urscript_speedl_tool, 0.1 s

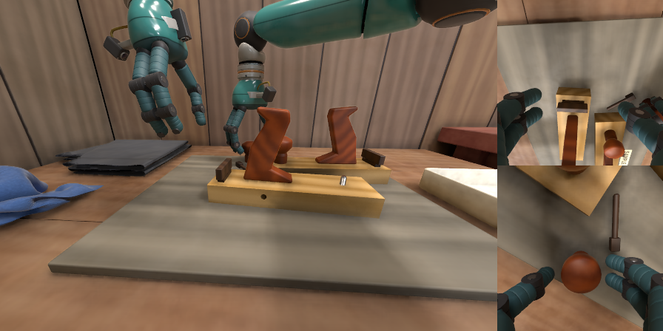R 5 99 426, 0 100 0, -84 0 -55, 56, tips 0 -37 145, 12 36 146, -12 36 147. L -99 24 280, 21 98 -3, 16 0 99, 84, tips 0 51 146, 12 -50 147, -12 -50 146. Base. Head -5 20. Camera 155, 0 34 94, 100 0 0

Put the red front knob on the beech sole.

speedl(in_tool([0.000, 0.000, 0.000, 0.00, 0.00, 0.00]), a=5) # right
rq_move(143) # right
set_thumb([0.000, 0.021, 0.000]) # right
set_index([0.000, -0.019, 0.000]) # right
set_middle([0.000, -0.019, 0.004]) # right
speedl(in_tool([0.000, 0.000, 0.000, 0.00, 0.00, 0.00]), a=5) # left
rq_move(83) # left
set_thumb([0.000, 0.000, 0.000]) # left
set_index([0.000, 0.000, 0.000]) # left
set_middle([0.000, 0.000, 0.000]) # left
set_base([0.000, 0.000, 0.00])
set_head([0.00, 0.00])
